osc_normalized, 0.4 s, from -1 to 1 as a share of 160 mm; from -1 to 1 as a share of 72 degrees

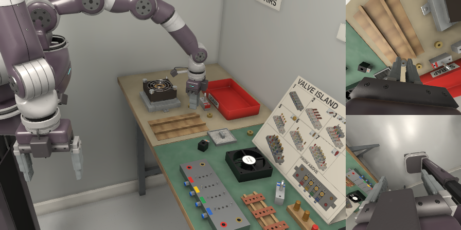R 218 -344 299, 0 0 -100, -100 -6 0, 94. L 567 283 91, 0 0 -100, 38 92 0, 18. Base. Camera 455 -880 799, 2 84 -55, 100 -1 2

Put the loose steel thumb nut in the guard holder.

[0.000, 0.000, 0.000, 0.000, 0.000, 0.000, -1.00, 0.009, -0.018, -0.352, 0.007, 0.000, -0.593, 1.00, 0.000, 0.000, 0.000]
